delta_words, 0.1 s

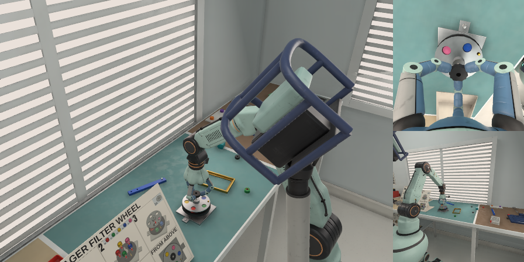R 6 938 1017, 0 100 0, 57 -1 -82, 27, tips 0 -22 132, 19 10 132, -19 10 132. Base. Camera 1017, 0 53 85, 100 -1 0

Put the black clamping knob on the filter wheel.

R right 1 down 2 ccw 5 close 15t500504498i492496496m509496495 B500500500
